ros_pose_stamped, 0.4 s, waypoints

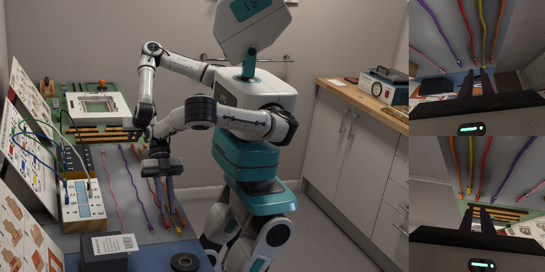R 388 -329 52, 0 -71 -71, 100 0 0, 20. L 395 238 53, 1 71 -70, -100 1 0, 20. Base. Camera 768 1420 840, -34 -86 -39, -94 33 10
right_pose: {position: {x: 0.3884, y: -0.3288, z: 0.0520}, orientation: {x: 0.654, y: 0.652, z: -0.271, w: 0.271}}
right_gripper: {position: 0.0196}
left_pose: {position: {x: 0.3947, y: 0.2377, z: 0.0527}, orientation: {x: -0.650, y: 0.656, z: 0.271, w: 0.273}}
left_gripper: {position: 0.0195}
base: {forward: 0.0000, left: 0.0000, turn_left: 0.000}

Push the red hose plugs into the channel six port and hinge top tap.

right_pose: {position: {x: 0.3867, y: -0.3302, z: 0.0156}, orientation: {x: 0.657, y: 0.649, z: -0.272, w: 0.269}}
left_pose: {position: {x: 0.3957, y: 0.2389, z: 0.0158}, orientation: {x: -0.650, y: 0.656, z: 0.270, w: 0.273}}
base: {forward: -0.0001, left: 0.0000, turn_left: 0.000}
